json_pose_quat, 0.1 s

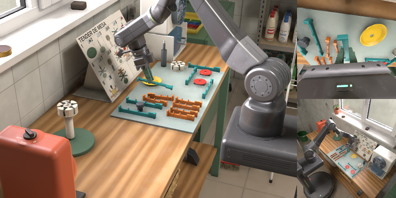R 549 -224 76, -33 -6 -94, 19 -98 0, 15. Base. Camera 2 1255 859, 31 -82 -49, -94 -35 1
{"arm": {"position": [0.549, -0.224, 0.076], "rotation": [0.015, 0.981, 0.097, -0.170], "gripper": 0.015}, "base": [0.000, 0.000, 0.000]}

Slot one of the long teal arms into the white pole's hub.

{"arm": {"position": [0.543, -0.234, 0.090], "rotation": [0.016, 0.980, 0.172, -0.095], "gripper": 0.000}}
